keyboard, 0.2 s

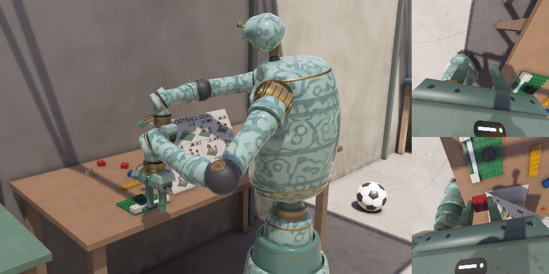R -161 507 1523, 2 100 0, -70 1 72, 31. L -162 581 1226, 0 100 -1, -70 0 72, 51. Base. Camera 692, 0 28 96, 100 1 0

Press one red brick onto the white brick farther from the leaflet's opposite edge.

R> a2 f46 s16 x9
